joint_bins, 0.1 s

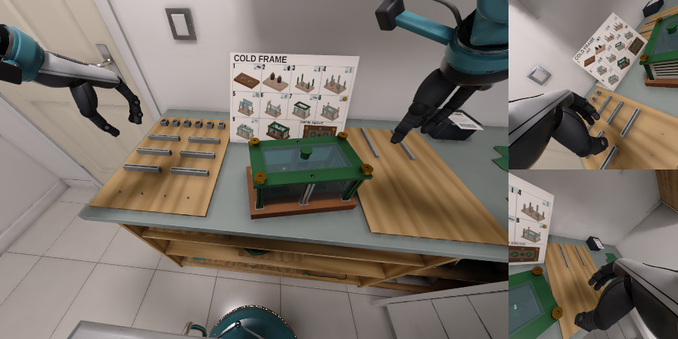R joints 153 40 -112 120 97 -105 124, 459 -237 1081, 4 2 -100, 56 -83 1, 55, tips 15 12 125, 24 82 126, 7 82 125. L joints 138 78 -98 123 92 -75 30, 469 310 1051, 1 0 -100, -96 29 -1, 33, tips 15 -23 124, 24 -71 126, 7 -71 125. Torso joints 204. Base. Head 6 49. Camera 191 8 1254, 66 7 -75, 10 -100 0

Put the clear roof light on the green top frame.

done
